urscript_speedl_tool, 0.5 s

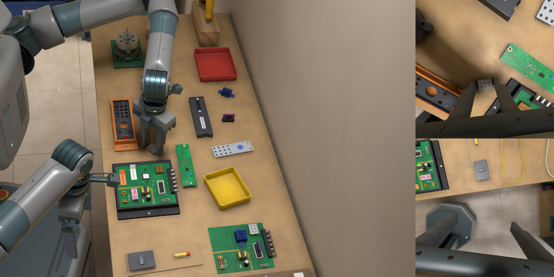R -188 1257 832, 0 100 0, -11 0 -99, 128. L -33 1409 1246, 0 100 0, 78 0 -63, 44. Camera 2207, 7 73 67, 100 -10 0

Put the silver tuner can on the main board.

speedl(in_tool([0.000, 0.000, 0.000, 0.00, 0.00, 0.00]), a=5) # right
rq_move(0) # right
speedl(in_tool([-0.001, 0.000, 0.000, 0.01, 0.00, 0.00]), a=5) # left
rq_move(211) # left
